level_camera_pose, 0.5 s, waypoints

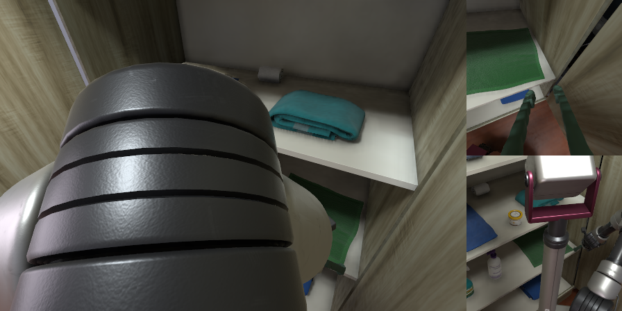R 223 578 291, 53 80 28, 71 -24 -66, 40. Camera 693, -2 61 79, 100 4 0
R556645323553580528571476434040

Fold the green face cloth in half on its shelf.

R570661330557559557574493433024
